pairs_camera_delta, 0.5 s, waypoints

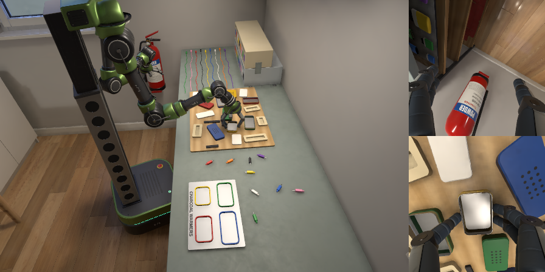R 152 -60 1443, 6 74 67, -99 -4 13, 52, tips 0 -35 146, 12 35 147, -12 35 147. L -376 -427 1933, 23 35 91, -87 49 3, 126, tips 0 75 145, 12 -74 147, -12 -74 147. Base. Camera 1813, -6 -74 -67

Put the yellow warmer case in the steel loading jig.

R: position x=+0 y=-4 z=-4 grip=-20 thumb thumb_x=+0 thumb_y=+22 thumb_z=-6 index index_x=+0 index_y=-18 index_z=-4 middle middle_x=+0 middle_y=-18 middle_z=-4 | base forward=+0 left=+0 turn_left=+0.0
